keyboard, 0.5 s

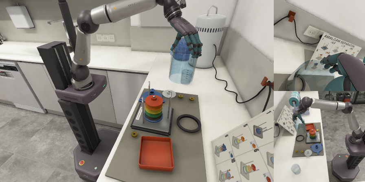R 197 207 580, 1 100 -2, 68 -2 -73, 96, tips 15 -16 122, 21 110 122, 4 107 125, -12 103 121, -27 101 104. Base. Camera 567, -3 57 82, 100 5 0

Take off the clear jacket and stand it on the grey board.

> d47 f101 w18 x2 thumb 0 1 -1 index -1 1 0 middle 0 1 0 ring 0 -1 0
